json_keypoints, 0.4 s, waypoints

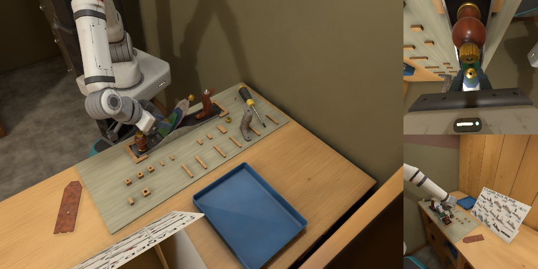R 458 -183 897, 21 66 -72, -96 26 -4, 34. Camera 893 -594 1510, -38 54 -75, 81 58 1
{"arm": {"points": [432.6, -262.4, 983.5, 483.5, -190.4, 897.9, 431.9, -176.4, 895.7]}}

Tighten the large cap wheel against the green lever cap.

{"arm": {"points": [432.6, -262.0, 983.5, 477.3, -188.2, 897.6, 438.1, -177.9, 895.7]}}
